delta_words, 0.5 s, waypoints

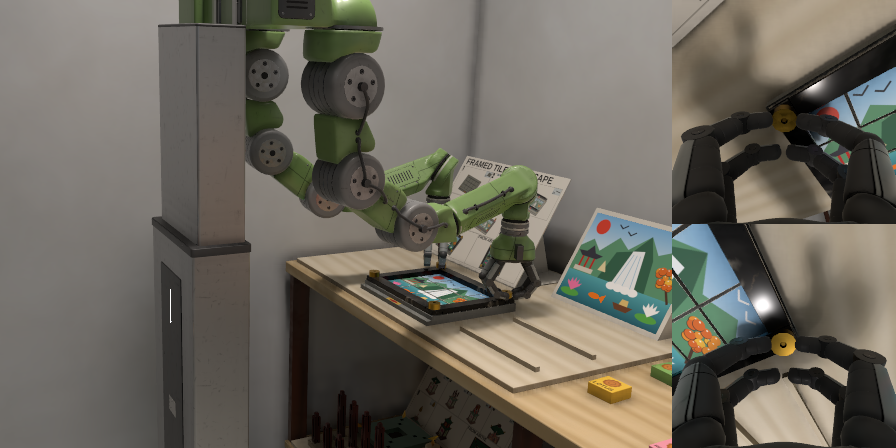R 397 536 1635, 0 100 0, 100 0 7, 21, tips 19 -19 131, 18 18 131, -18 11 128, -18 -12 128. L 262 536 1878, 0 100 0, -10 0 -99, 21, tips 18 19 131, 18 -19 131, -18 -10 128, -18 10 128. Base. Camera 581, 1 22 97, 100 -3 0

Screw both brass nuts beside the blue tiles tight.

R right 12 away 6 ccw 48 open 10t500495500i500506500m500508501r500493501 L right 5 up 1 near 14 ccw 47 open 10t500506500i500494500m500491501r500509501 B500500500
